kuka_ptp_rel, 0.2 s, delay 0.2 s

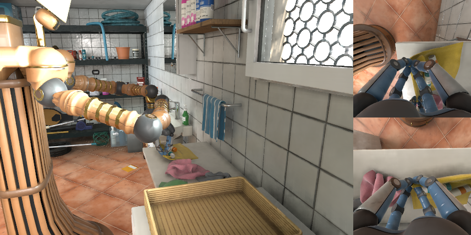R joints 41 74 -92 115 75 -94 33, 593 -106 71, 0 1 -100, 76 65 0, 9, tips 0 -9 180, 14 1 180, 0 19 180, -10 1 181. L joints 43 77 -91 117 78 -95 -65, 587 123 97, 0 0 -100, 76 66 0, 6, tips 0 10 180, 13 1 181, -1 -15 179, -7 -2 180. Torso joints 279. Base. Camera 264 -1393 611, 29 92 -25, 95 -31 -1

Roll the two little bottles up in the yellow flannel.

R: GRIP(60.0)
R: SET_thumb({thumb_x 0.0, thumb_y -9.2, thumb_z -1.1})
R: SET_index({index_x 11.3, index_y 0.4, index_z 0.2})
R: SET_middle({middle_x 0.0, middle_y 9.9, middle_z 0.3})
R: SET_ring({ring_x -13.8, ring_y 0.1, ring_z 0.3})
L: GRIP(61.6)
L: SET_thumb({thumb_x 0.0, thumb_y 10.3, thumb_z -0.2})
L: SET_index({index_x 10.6, index_y -0.6, index_z 0.4})
L: SET_middle({middle_x -0.1, middle_y -10.0, middle_z 1.2})
L: SET_ring({ring_x -9.3, ring_y 0.0, ring_z -2.0})
